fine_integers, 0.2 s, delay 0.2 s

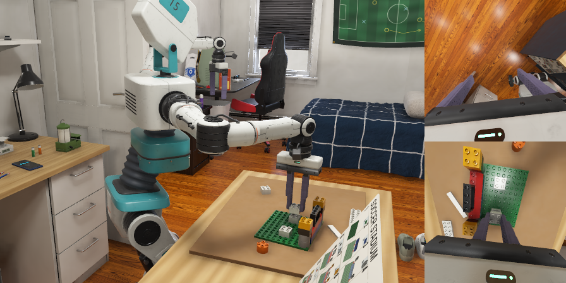R 320 -523 73, 0 0 -100, -62 78 0, 30. L 477 402 267, 0 0 -100, 0 -100 0, 128. Base. Camera -394 -1460 610, 40 88 -28, 91 -41 1
31951,-52254,7265,10305,-29665,1,3032,47736,40167,26701,-31413,-18,-6,12800,0,0,0

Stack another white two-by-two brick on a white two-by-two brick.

32033,-52230,6893,10294,-29674,-1,0,47753,40188,26712,-31414,-16,-8,12800,1,1,2
